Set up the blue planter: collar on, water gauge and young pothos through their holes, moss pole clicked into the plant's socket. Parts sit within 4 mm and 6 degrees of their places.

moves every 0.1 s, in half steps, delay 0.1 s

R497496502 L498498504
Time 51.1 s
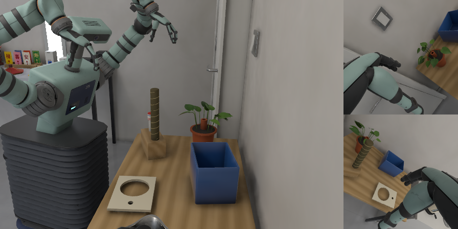C521 R427545487500600500595500468081t513490603i518589604m503590605e346539469 L488535566500600500405500533081t513510603i518411604m503410605e460525640

R495488503e492486510 L495488503e496492500
R492472505499500498500e477458527 L492470505499500498500e483468503
R490456506e466432536 L488452507e475448506
R490444506499500498500e470420538 L490442506499500498500e476442503
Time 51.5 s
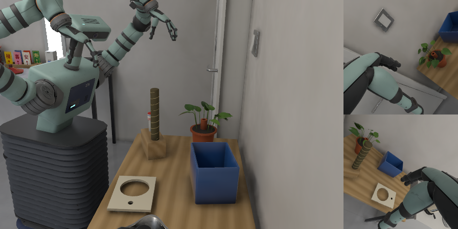C521 R426540487500600500595500468081t513490603i518589604m503590605e341530474 L486529566501600500405501533081t513510603i518411604m503410605e456518641

R495442503e479420534 L495444503e479444497
R503454501e487428527 L503454501e485452495
R506464498e490436518 L509466499e492460498
R506470498e493442512 L509474499e496462500
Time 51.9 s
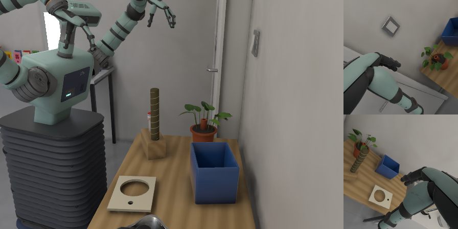C521 R426529487500600500595500468081t513490603i518589604m503590605e336514481 L486518566501600500406501533081t513510603i518411604m503410605e452507640

R504482500500500500500e495450508 L507484500e498470501
R503494501e500472504 L503496501501500502500
R501500502500500500500
hold
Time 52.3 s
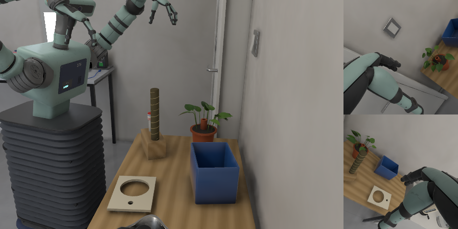C521 R427528487500600500595500468081t513490603i518589604m503590605e335507482 L487517566500600501405500533081t513510603i518411604m503410605e452503641

hold
hold
B501498501
B505492507
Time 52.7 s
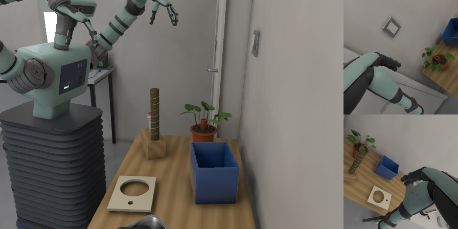C521 R427528487500600500595500468081t513490603i518589604m503590605e336508482 L488517566500600501405500533081t513510603i518411604m503410605e451503640

B512482516
L503500493500500500500 B519471524
B526462531
R500502488503500501500 B531455537
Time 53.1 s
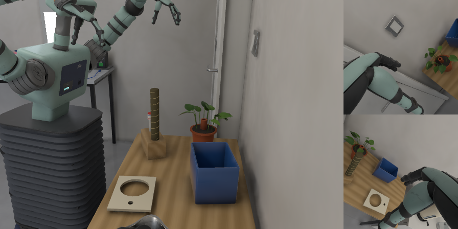C521 R435527481500600500596500473081t513490603i518589604m503590605e343507473 L491517563500600500404500527081t513510603i518411604m503410605e452503636

B534450541
R496496502 B535449543
B535450543
B533453540
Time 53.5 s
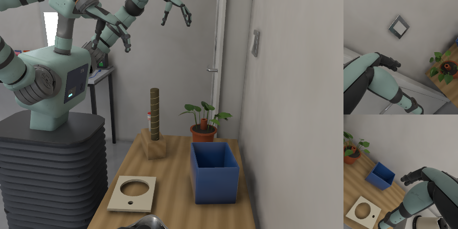C521 R459528463500600501599501487081t513490603i518589604m503590605e371507441 L503517552500600500401500513081t513510603i518411604m503410605e453503620

B529458536
B523465530
B517473522
B511484513
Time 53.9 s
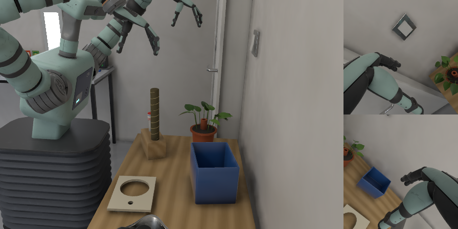C521 R475528456499600501600501496081t513490603i518589604m503590605e386507428 L511518548500600501400500505081t513510603i518411604m503410605e454503612

hold
hold
hold
hold
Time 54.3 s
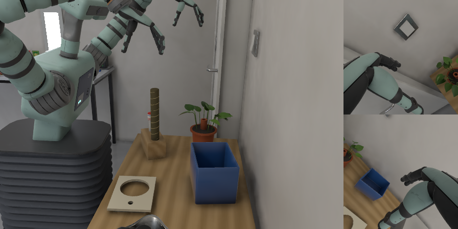C521 R477527456500600500600500497081t513490603i518589604m503590605e391507424 L511517549500600500400500503081t513510603i518411604m503410605e455503610

hold
hold
hold
hold
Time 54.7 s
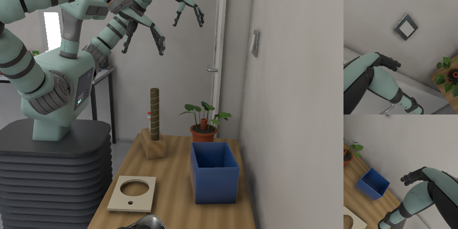C521 R478528455499600501600501497081t513490603i518589604m503590605e391508423 L512517548500600500400500503081t513510603i518411604m503410605e455503609

hold
hold
R516512489500490500500t500504501i500497501m500496500e531522470
R533530476500478500500i500495501m500495500e557550443
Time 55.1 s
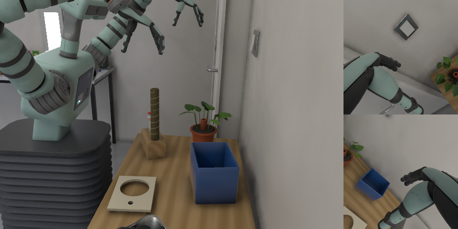C521 R479529455499600500600501500081t513490604i518589604m503589605e394509421 L512517549500600500400500503081t513510603i518411604m503410605e455503609

R540548466500470500500t500504501m500495500e561566435
R541558461500466500500t500503500m500499500
R535564463499464498500t500512501i500495501m500497500
R528568467499464498500t500502500i500498500
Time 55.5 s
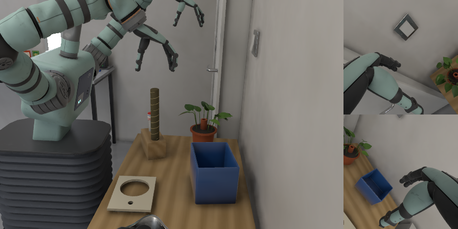C521 R487540447499600501598501521076t513495604i518584605m503585605e403520411 L512517548500600500400500503081t513510603i518411604m503410605e455503609

R520572469500464500500t500507501i500494501m500496500
R517576470500466500500t500496499i500501499m500499500
R511580472498466499500
R501580475498464499500
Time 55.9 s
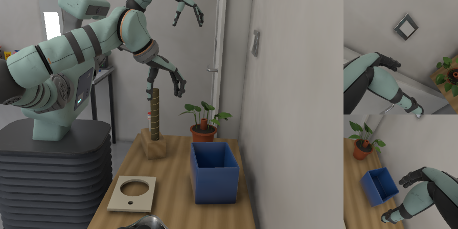C521 R493559439500600500587500550070t513499605i518581605m503582605e410541401 L512517548500600500400500503081t513510603i518411604m503410605e455503610

R494582479500464500500t500498500
R489582482500464500500
R483582484498464501500
R478580488498464501500
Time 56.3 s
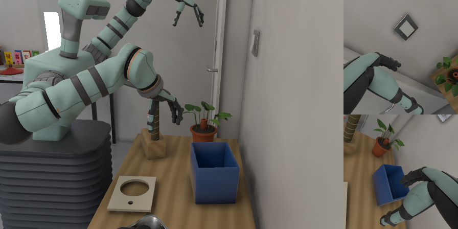C521 R491578435500600500570500572073t513496604i518582605m503582605e412561397 L512517548500600500400500503081t513510603i518411604m503410605e455503610

R473580491498464501500
R469578492498464501500
R465576495500464500500
R462576498500464500500
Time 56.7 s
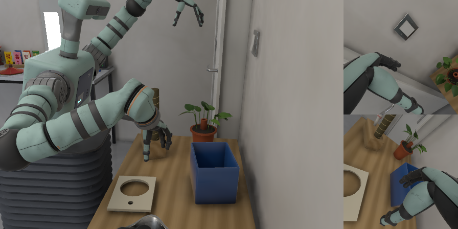C521 R485597432501600500547500588073t513497605i518582605m503582605e409576398 L512517548500600500400500503081t513510603i518411604m503410605e455503610

R456574500498464501500e484556509
R453572503499464502500e482552511
R452570505499464502500e477536508
R450566506500466500500e475526507
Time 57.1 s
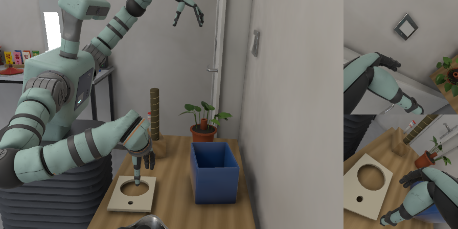C521 R475614433500600500521500598073t513497605i518582605m503582605e404587400 L512517548500600500400500503081t513510603i518411604m503410605e455502610

R456554506500472500500e479526508
R467540507498478501500
R481522505498488501500
R492504502501496502500
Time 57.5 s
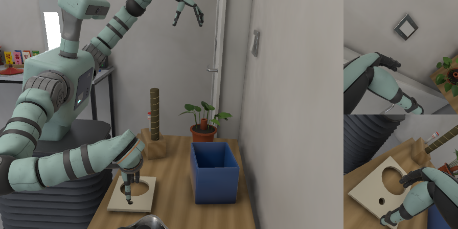C521 R468624433501600500505500600073t513497605i518582605m503582605e399592401 L512517548500600500400500503081t513510603i518411604m503410605e455503610

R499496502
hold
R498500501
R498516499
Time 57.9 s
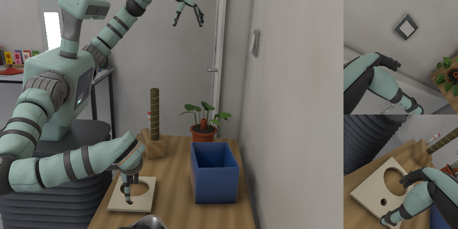C521 R468624433500600500504500600073t513497605i518582605m503582605e400591401 L512517548500600500400500503081t513510603i518411604m503410605e455503610

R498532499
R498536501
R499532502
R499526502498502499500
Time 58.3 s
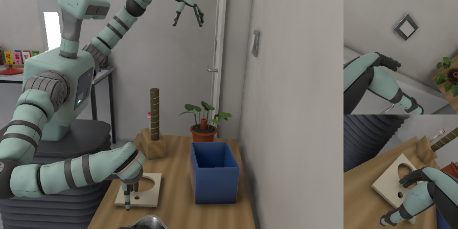C521 R468631433500600500504500600073t513497605i518582605m503582605e399595403 L512517548500600500400500503081t513510603i518411604m503410605e455503610

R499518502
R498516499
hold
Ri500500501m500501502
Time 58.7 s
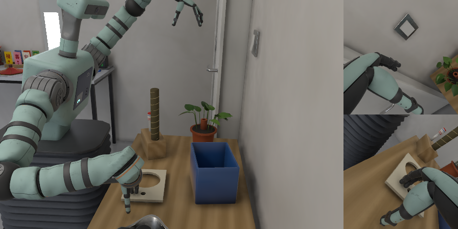C521 R468633433501600502505498600073t513497605i518582605m504582604e398598404 L512517549500600500400500503081t513510603i518411604m503410605e455503609

hold
R498510501m499501503
R498488501
R498462501e507474488
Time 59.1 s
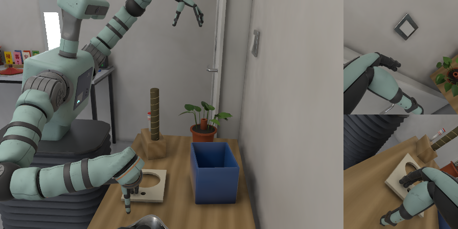C521 R468632433501600502505498600073t513497605i518582606m504582605e399598404 L512517548500600500400500503081t513510603i518411604m503410605e456503609

R502442506e513466486
R504440513m500499499e519466486
R515462533
R529486550
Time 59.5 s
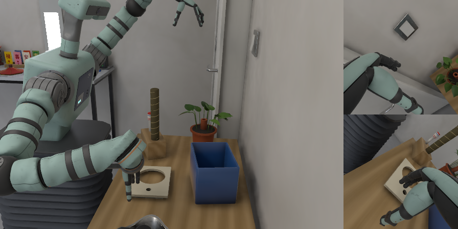C521 R471622437500600499505501600073t513497605i518582606m503582606e402591401 L512517548500600500400500503081t513510603i518411604m503410605e455503610

R532502549
R528510542502500499500
R513508525
R501500510
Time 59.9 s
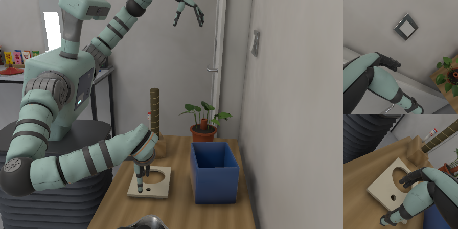C521 R476623445500600500505500600073t513497605i518582606m503582606e409593402 L512517548500600500400500503081t513510603i518411604m503410605e455503609

hold
R498496501
R501496502
R506496513
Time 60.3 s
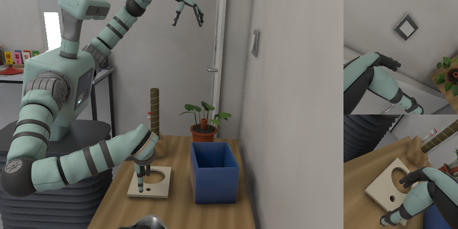C521 R476623445500600500505500600073t513497605i518582606m503582606e410593402 L512517548500600500400500503081t513510603i518411604m503410605e455503610

R513496523500502500500
R515496525
R513498523
R506498515
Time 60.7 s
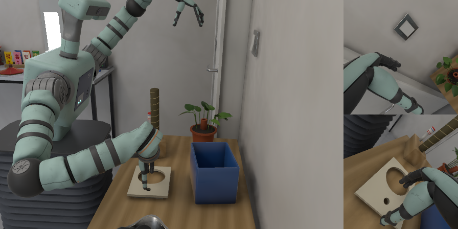C521 R480624450500600500506500600073t513497605i518582606m503582606e414594404 L512517548500600500400500503081t513510603i518411604m503410605e455503610

hold
hold
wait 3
R497494503
hold
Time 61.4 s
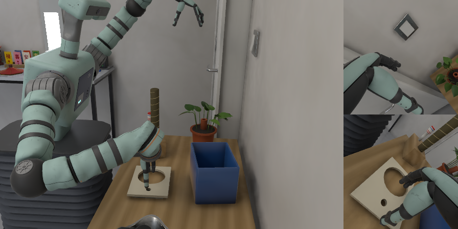C521 R480623450500600500506500600073t513497605i518582606m503582606e414594404 L512517548500600500400500503081t513510603i518411604m503410605e455503610

hold
R498498501
hold
R498508501
R499526498500502500500e499526513
R499536496e496532516
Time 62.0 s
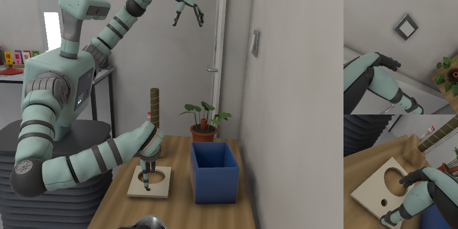C521 R480625450500600500506500600073t513497605i518582606m503582606e414597405 L512517548500600500400500503081t513510603i518411604m503410605e455503610

R499536498e497528513
R498532501e499522513
R499524502e501518510
R499514502e502512508
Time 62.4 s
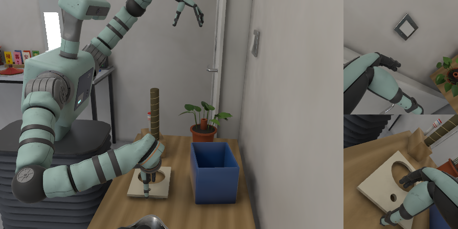C521 R480633450500600500507500600073t513497605i518582606m503582606e413602407 L512517548500600500400500503081t513510603i518411604m503410605e455503610

hold
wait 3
Rt500503500i500499500m500498500
Rt500505500i500497500m500496500
Rm500496500
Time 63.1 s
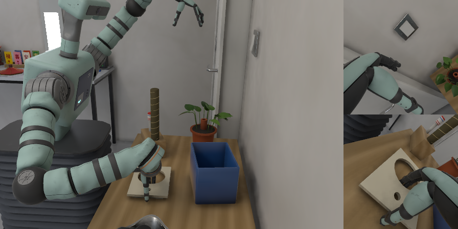C521 R480635450500600500507500600070t513498605i517581606m503581605e412603407 L512517548500600500400500503081t513510603i518411604m503410605e455503610

Rt500504500i500497500m500495500
Rt500504500m500495500
Rt500504500i500498500m500495500
Rt500504500i500498500m500495500
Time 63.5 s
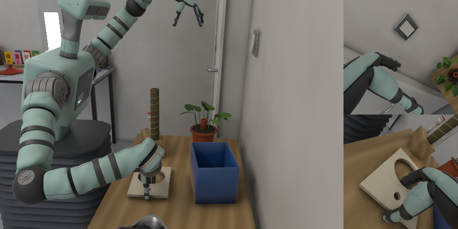C521 R480635450500600500507500600061t513503605i517578606m503575606e412602407 L512517548500600500400500503081t513510603i518411604m503410605e455503610

Rt500504500m501500500
Rt500499500i500498500
Ri500498500
hold
Ri500498500
Rm499500500
Ri500498500
Ri500497500
hold
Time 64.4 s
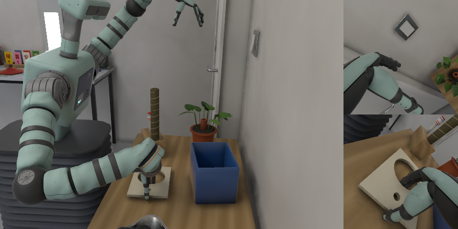C521 R480635450500600500507500600059t513503605i517573606m503575606e412602407 L512517548500600500400500503081t513510603i518411604m503410605e455503610

Rt500504500i500501500m500499500
Rt500509500i500498500m500497500
R498492501t500512500i500495500m500496499
R499472502
R499448502t500510500i500492500m500495500
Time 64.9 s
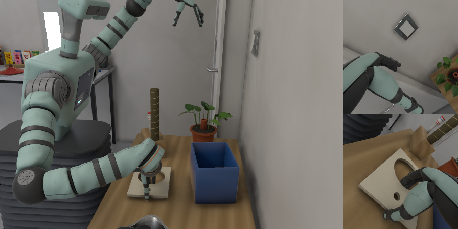C521 R480635450500600500507500600056t513506605i517574606m503574605e412602407 L512517548500600500400500503081t513510603i518411604m503410605e455503610

R501424504500498500500m500495500
R505410505501496498500
R516404506501496498500e539450489
R531402508502496499500
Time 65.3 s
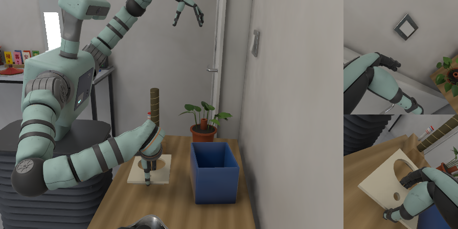C521 R481620450501600500505500600055t513505605i517573606m503574606e416592403 L512517548500600500400500503081t513510603i518411604m503410605e455503610

R552412508504496499500
R569424508503496497500
R582440504503496497500
R592456501503496497500
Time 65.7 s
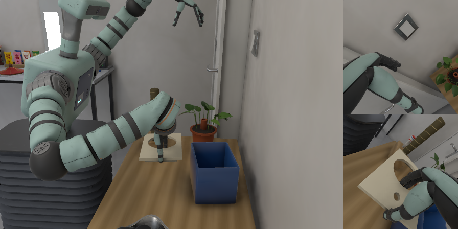C521 R495600451502600502502498600055t513505605i517573606m503574606e434580406 L512517548500600500400500503081t513510603i518411604m503410605e455503610

R596472496503496495500
R599480491503496495500
R600490485
R595502482501498496500
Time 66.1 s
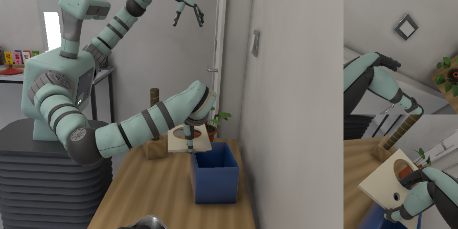C521 R517595449503600505498495600055t513505605i517573606m503574606e453575417 L512517548500600500400500503081t513510603i518411604m503410605e455503610

R572514484501496496500
R546522487
R521516492
R504504499t501511499
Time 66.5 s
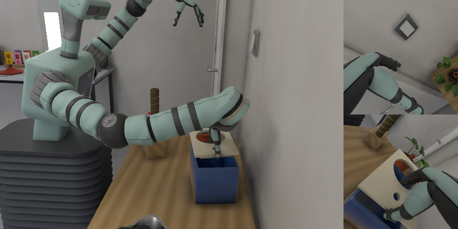C521 R530598446504600506496494600055t513505605i517573606m503573606e462573426 L512517548500600500400500503081t513510603i518411604m503410605e455503610

hold
R497498503499500498500
hold
R497500503
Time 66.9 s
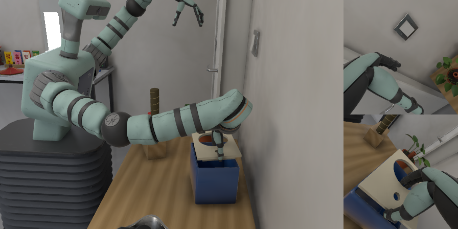C521 R531599446505600506496494600055t513505604i517573606m503573606e463573427 L512517548500600500400500503081t513510603i518411604m503410605e455503610

R499510502501500504500
R501520502504498505500
R499520502
R496514501
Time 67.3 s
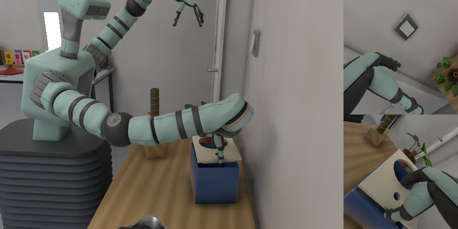C521 R532602446503600507495493600055t513505604i517573606m503573606e464574429 L512517548500600500400500503081t513510603i518411604m503410605e455503610

R494506500
R493500498
R493498498
R493498498498500501500
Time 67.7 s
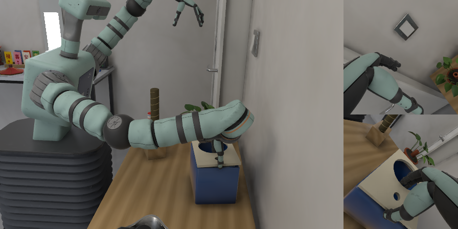C521 R531604445503600507495493600055t513505604i517573606m503573606e464575428 L512517548500600500400500503081t513510603i518411604m503410605e455502610

R494500502495500504500
R497502505493500506500
R499504504494500508500
R499504502495500505500
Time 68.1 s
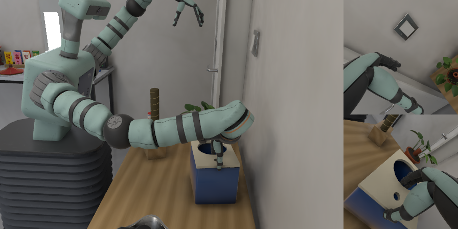C521 R531606445499600504496496600055t513505604i517573606m503573606e465574430 L512517548500600500400500503081t513510603i518411604m503410605e455503610

hold
R497498503498500501500
R497498503
hold
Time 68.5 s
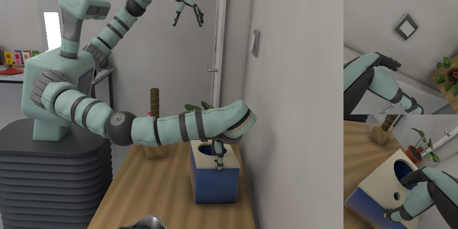C521 R531606445497600502496498600055t513505604i517573606m503573605e465574430 L512517548500600500400500503081t513510603i518411604m503410605e455503610

Rt500508501i500495500m501497500
Rt500503500i500498500m500499500
Rt500499500i500501500m500501500
Ri500502500m500502500
Rt500499500i500502500m500502500
Rt500498500i500503500m500503500
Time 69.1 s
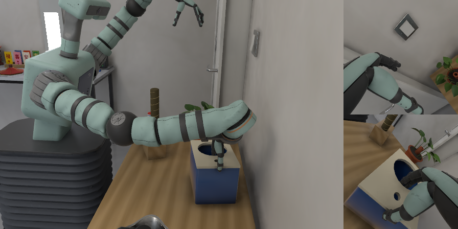C521 R531606445497600501496498600058t513504604i518575606m503575605e465574430 L512517548500600500400500503081t513510603i518411604m503410605e455503610

Rt500495500i500505500m500504500
Ri500504500
Rt500497500i500501500
hold
R497492503
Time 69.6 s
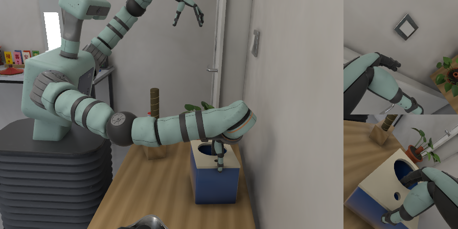C521 R531606445497600502496498600067t513499604i518579606m503579605e465574430 L512517548500600500400500503081t513510603i518411604m503410605e455503610

R497468503t500501500i500500499
R493442506500502500500
R486432523500510500500i500501500
R474432542499518498500
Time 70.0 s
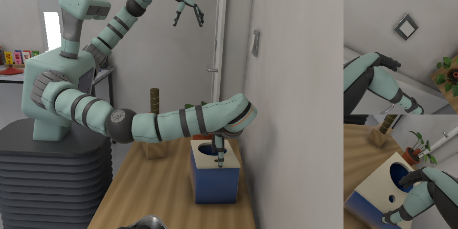C521 R531600445497600502496498600066t513499604i518578605m503579605e465571430 L512517548500600500400500503081t513510603i518411604m503410605e455503610

R465436560499524498500e474508468
R458438572500526500500
R456440579502526501500
R454442581502526499500
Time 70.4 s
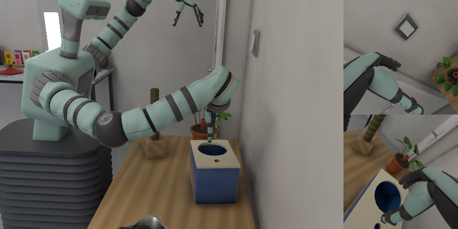C521 R525587457498600500513500599067t513500604i518579606m503579605e459571422 L512517548500600500400500503081t513510603i518411604m503410605e455503610

R452444582502526499500
R452446580502528499500
R450448581502528499500
R450450581502526501500
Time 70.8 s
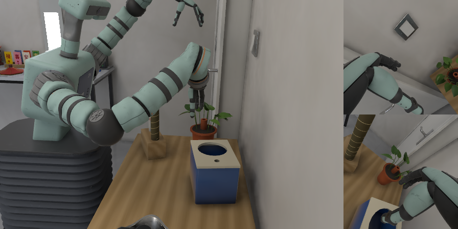C521 R514574476499600501535500594067t513500604i518579606m503579605e456565418 L512517548500600500400500503081t513510603i518411604m503410605e455503610

R448450583502526501500e514470513
R448452583502526499500e520466521
R447454584502526499500
R445460584502526499500
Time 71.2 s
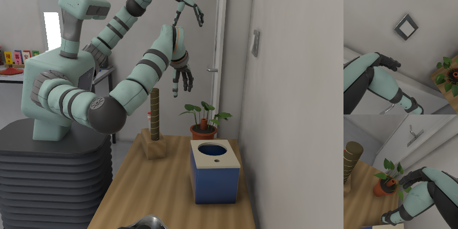C521 R503564494499600501553500585067t513500604i518579606m503579605e459557421 L512517548500600500400500503081t513510603i518411604m503410605e455503610

R443466585500526500500
R443472585500526500500
R441484585502526499500
R440500583502526499500
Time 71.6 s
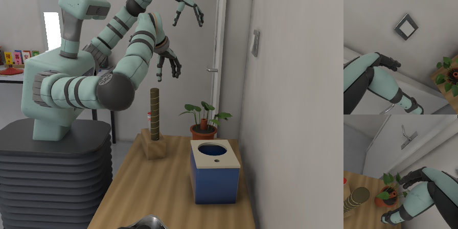C521 R491558512500600500569500572067t513500604i518579606m503579605e464543430 L512517548500600500400500503081t513510603i518411604m503410605e455503610

R444524576502526501500e527466559
R450550566502526501500e527482561
R460572551500526500500e527498553
R472586535500526500500e526512547
